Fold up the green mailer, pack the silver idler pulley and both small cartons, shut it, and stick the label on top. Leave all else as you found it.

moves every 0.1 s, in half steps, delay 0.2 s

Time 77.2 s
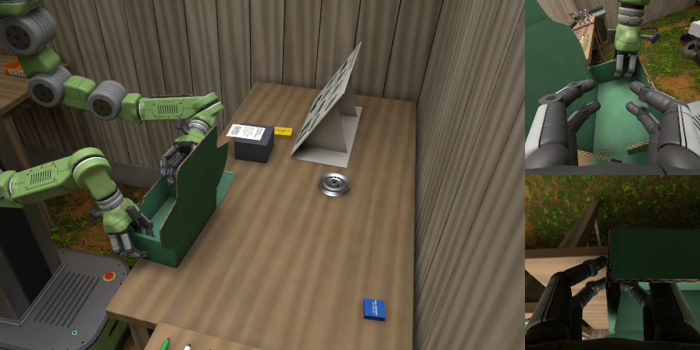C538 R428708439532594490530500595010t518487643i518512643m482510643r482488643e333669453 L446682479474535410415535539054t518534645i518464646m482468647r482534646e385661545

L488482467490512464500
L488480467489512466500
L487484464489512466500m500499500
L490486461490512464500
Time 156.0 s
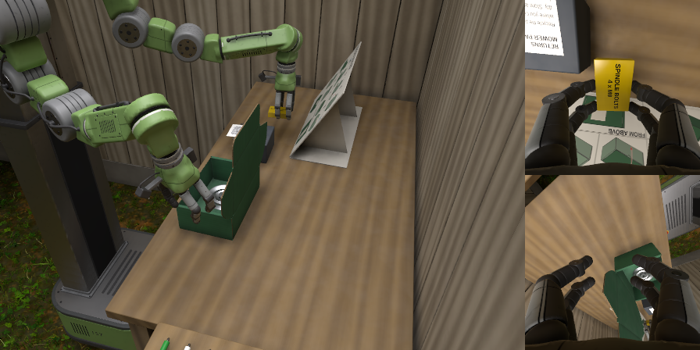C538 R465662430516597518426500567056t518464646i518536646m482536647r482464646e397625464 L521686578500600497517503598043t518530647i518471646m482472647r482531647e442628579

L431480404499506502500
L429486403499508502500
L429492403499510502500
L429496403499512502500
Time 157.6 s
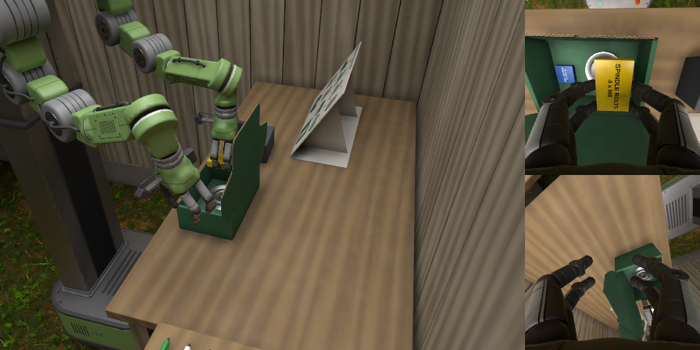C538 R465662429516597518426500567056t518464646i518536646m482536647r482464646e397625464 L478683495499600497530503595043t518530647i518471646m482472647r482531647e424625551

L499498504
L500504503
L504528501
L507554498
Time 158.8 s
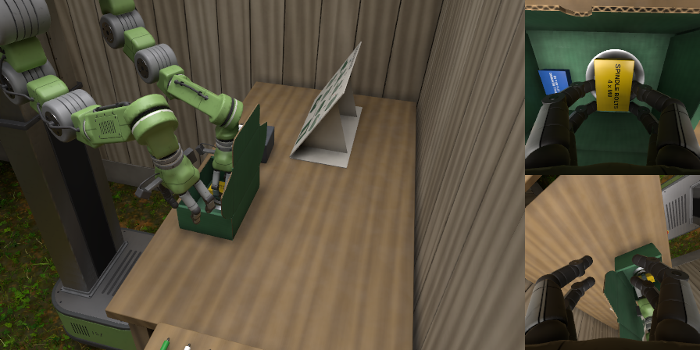C538 R464662429516597518426500567056t518464646i518536646m482536647r482464646e397625464 L480705493499600497530503595043t518530647i518471646m482472647r482531647e426633549

hold
Lt500493498i500508498m500509498r500491498
Lt500498500i500503500m500503500r500497500
Lt500501500i500499500m500499500r500501500
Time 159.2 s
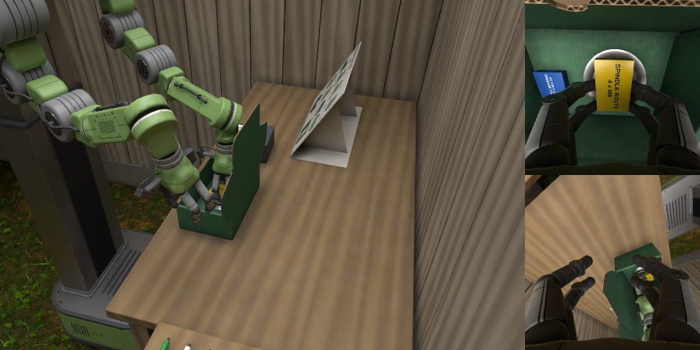C538 R464662429516597518426500567056t518464646i518536646m482536647r482464646e397625464 L480706493499600497529503596043t518530647i518471646m482471647r482530646e426633549

Lt500502500i500499500m500499500r500502500
Lt500502500i500499500m500499500r500502500
Lt500503500i500498500m500498500r500503501
Lt500505500i500494500m500494500r500507501
Lm500494500r500508501
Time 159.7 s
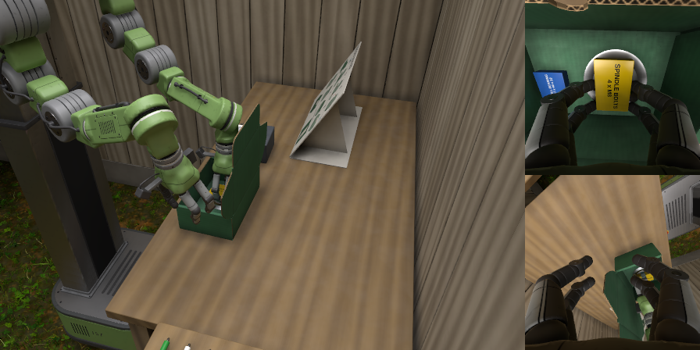C538 R464662429516597518426500567056t518464646i518536646m482536647r482464646e397625464 L480706493499600497530503595048t518533647i518469647m482469647r482531646e426633549

Lr500509501
Lr500508501
L498496503r500508501
L498466503r500507500
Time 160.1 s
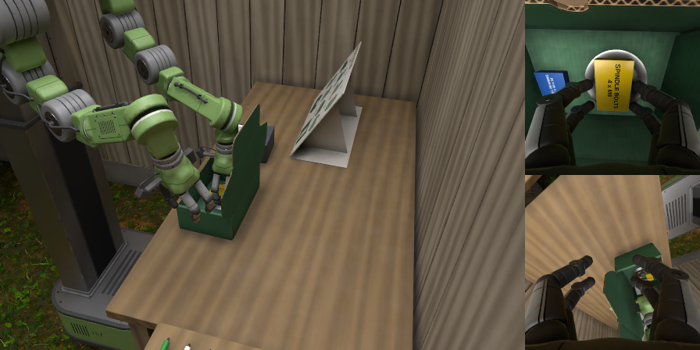C538 R464662429516597518426500567056t518464646i518536646m482536647r482464646e397625464 L480706492499600497530504595057t518537647i518464647m482463647r482536646e426633549

L496432505r500505500
L493404509500502500500r500498500
L488400518500506500500t500497500i500503500m500503500
L494410533500516500500t500495500i500505500m500505500r500491500
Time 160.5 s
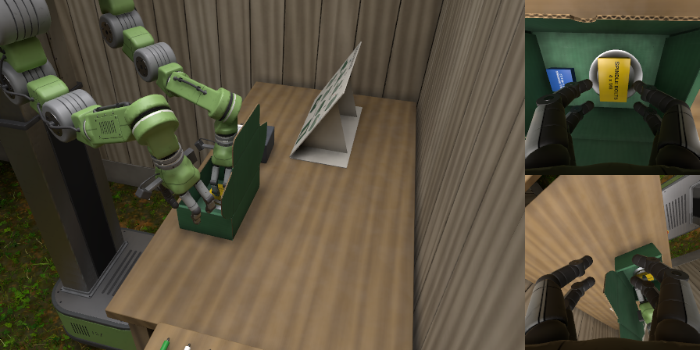C538 R465662429516597518426500567056t518464646i518536646m482536647r482464646e397625464 L479695493499600497530504595058t518537647i518463647m482463647r482542647e425630551

L505430548500526500500t500495500i500505500r500488500
L513450557500534500500t500495500i500505500m500505500r500489500
L518462558498536499500t500495500i500505500m500506500r500495500
L519468556498536499500t500498499i500503499m500504499r500497499
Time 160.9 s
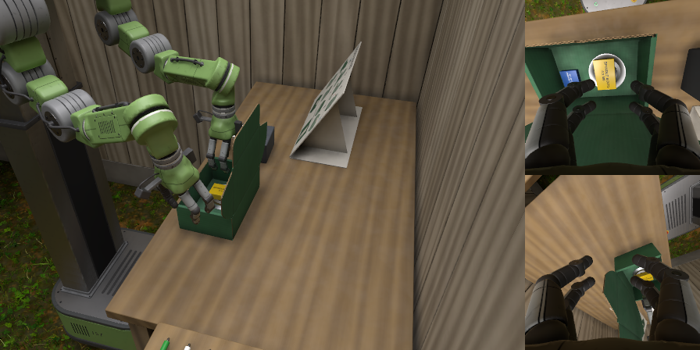C538 R464662429516597518426500567056t518464646i518536646m482536647r482464646e397625464 L479680501500600496545504589048t518532647i518468647m482468647r482531647e423626555

L519466556498536499500t500494499i500509498m500509498r500492498
L516466557500538500500t500499499i500502499m500503499r500497499
L516468557501538498500t500495500i500506499m500506499r500493499
L518468555500536497500t500501501i500497501m500497501r500503501
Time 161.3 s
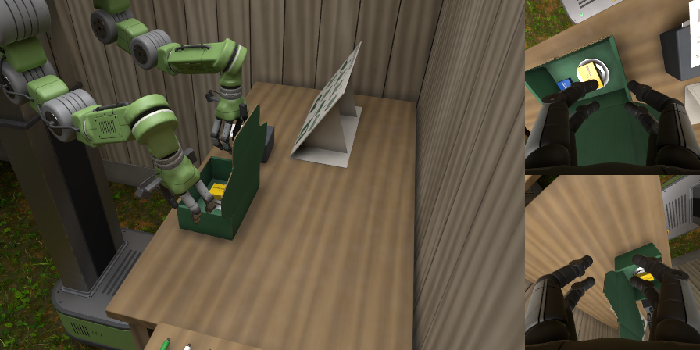C538 R465662429516597518426500567056t518464646i518536646m482536647r482464646e397625464 L483673513499600494567505575036t518527646i518475646m482475646r482525646e422625560

L519470556498536499500
L519468556498536499500i500497501
L516470554500534497500
L508480535500522497500
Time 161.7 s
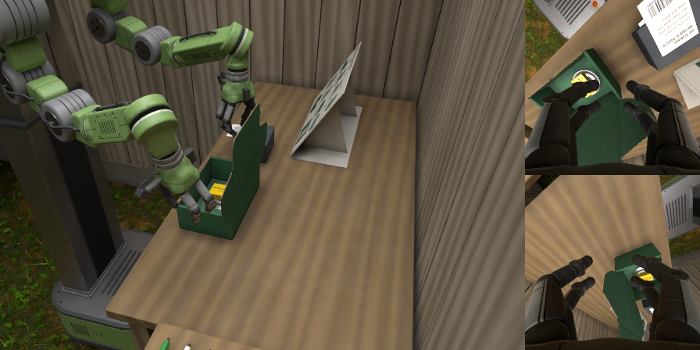C538 R464662429516597518426500567056t518464646i518536646m482536647r482464646e397625464 L488667524499600494584504555039t518527647i518473646m482473647r482527647e423624564

L502492514500508500500
hold
hold
B499499500
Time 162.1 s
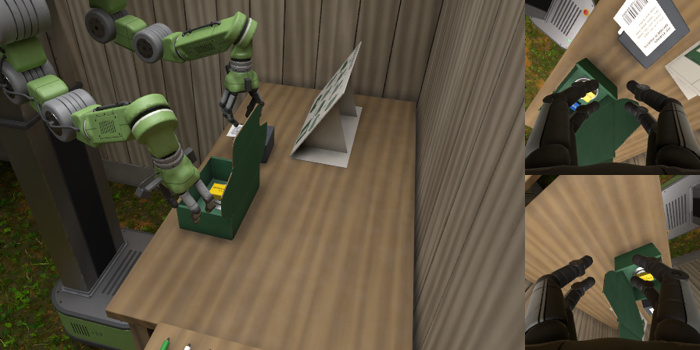C538 R464662429516597518426500567056t518464646i518536646m482536647r482464646e397625464 L489664528499600493589504546039t518527647i518473646m482472647r482528647e423623566

B492495497
B479487493
B465478489
B458473488
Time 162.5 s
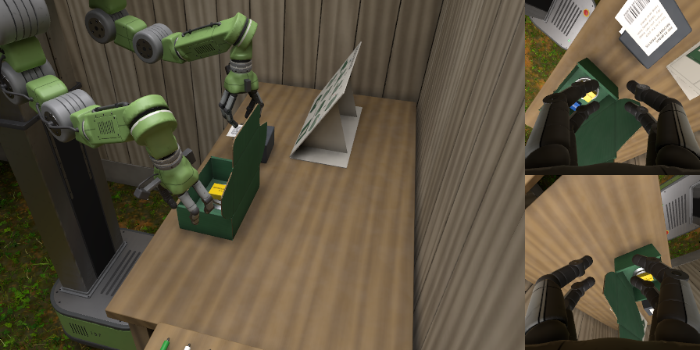C538 R461663428516597517427500568056t518464646i518536646m482536647r482464646e392625462 L487665526498600493589505546039t518528647i518473646m482472647r482528647e419623564

B460474488
B469481490
B484490494
hold
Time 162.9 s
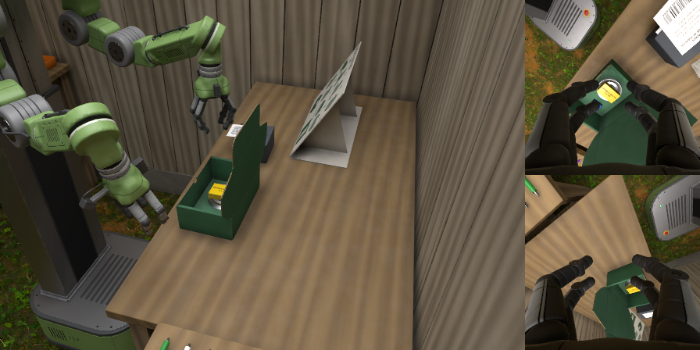C538 R436661418518597518429501570056t518464646i518536646m482536647r482464646e372625456 L464663515500600494590503543039t518528647i518473646m482472647r482528647e402623557

hold
hold
hold
hold
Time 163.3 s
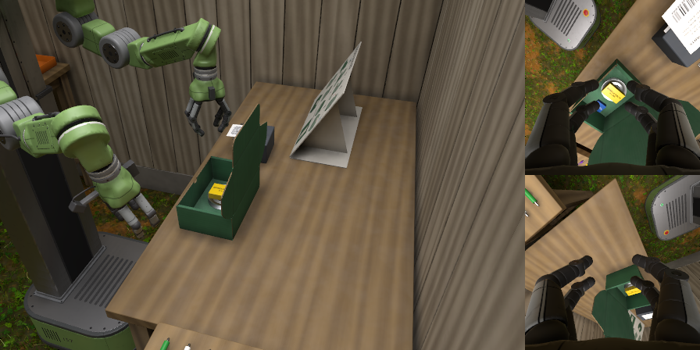C538 R439662419516597517429500570056t518464646i518536646m482536647r482464646e371625456 L468665516498600493590505543039t518528647i518473646m482472647r482528647e402623556

hold
hold
hold
hold
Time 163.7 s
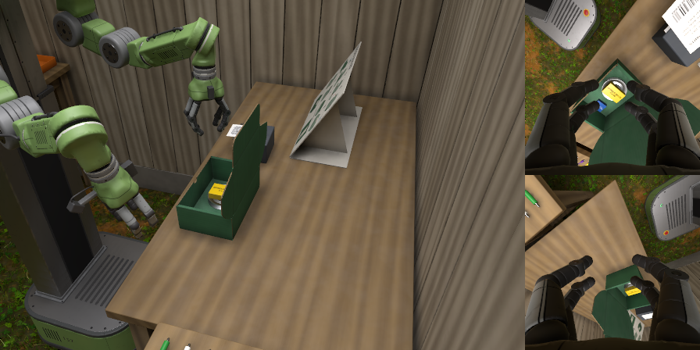C538 R436662418517597517429500571056t518464646i518536646m482536647r482464646e370625455 L465664515499600494591503542039t518528647i518473646m482472647r482528647e402623556

hold
R524502512511490493500t500504500i500496500m500495500r500504500 L525486517498514499500t500499500m500501500r500499500
R546504519522482485500t500510500i500490500m500490500r500510500 L546470532498530499500t500496499i500506499m500506499r500494499
R561506523529476482500t500502500i500497500m500497500r500503500 L563464540497538498500t500497500i500502500m500502500r500498500
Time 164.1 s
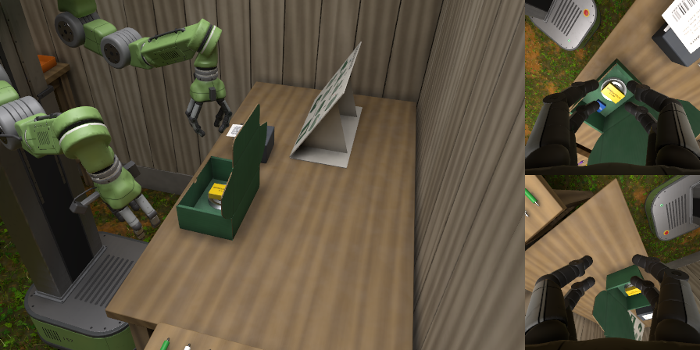C538 R439662419518596520428499569055t518465646i518536646m482535647r482464647e372625455 L468664516498600494592504539039t518527647i518473646m482472647r482528647e403623556

R565506521529476482500t500506499i500491498m500491498r500509498 L566468540500538497500t500497499i500503499m500503499r500497499e552472498
R567506522528476481500t500503500i500497500m500497500r500503500 L568466539498538496500t500494499i500507498m500508498r500492498e551464500
R568506524528478481500i500496500m500495500r500504500 L567466538498538496500t500500501i500500501m500500501r500500501e552460503
R564508526528478481500t500503501i500497501r500503501 L563470533498536496500t500501501i500499501m500499501r500502501e553462504
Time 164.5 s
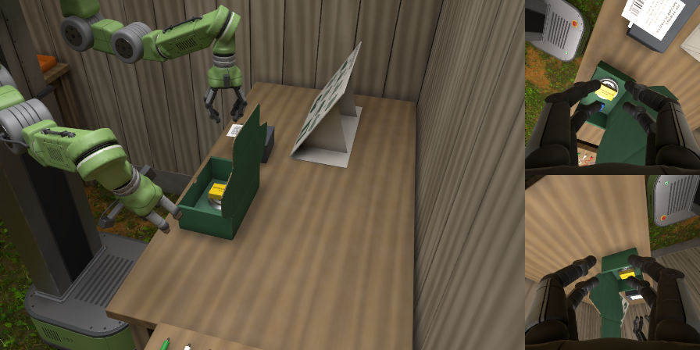C538 R452664424524587542417496555039t518472646i518527645m482527646r482473646e380623447 L481657524498600493599503513030t518523646i518477646m482477646r482523646e414617556

R564506526528476481500t500503499i500496499m500495499r500505499 L564474523498538496500r500504501
R565508524528476481500t500502500i500499500m500499500r500501500 L566484507498538496500m500498500
R567510525528478481500t500502500i500497500m500497500r500503500 L569494491500536497500t500501500
R571520536522482485500t500500501i500500501m500501501r500499501 L560512466500530497500
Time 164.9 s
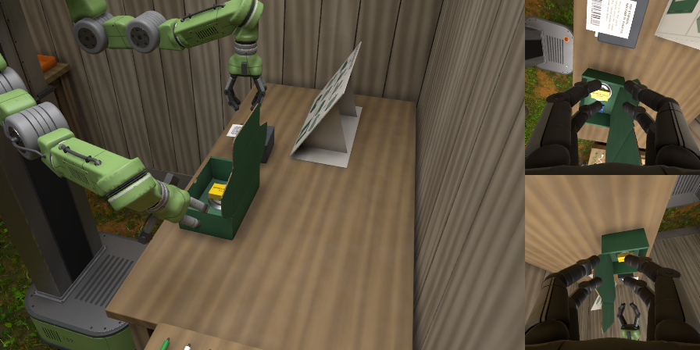C538 R466665429524574563408497539032t518476646i518524646m482523646r482476646e391620439 L495652528497600492599501486032t518524647i518476646m482476647r482524646e425610556

R569526545517488488500 L548524449498522499500
R544520535508494493500t500499500 L525520459498512499500
R515506517502498497500m500501500 L507506482498504496500
hold
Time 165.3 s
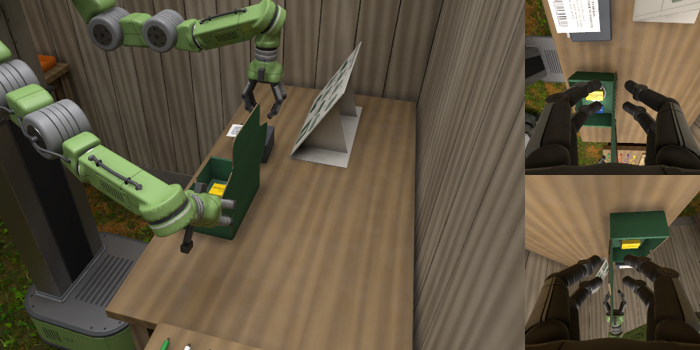C538 R480670436522563574404499530032t518476647i518524647m482524647r482476647e403615435 L506656521496600492595502470033t518525647i518476646m482476646r482524646e436608550

hold
R495498503
hold
R503508510 L500512500
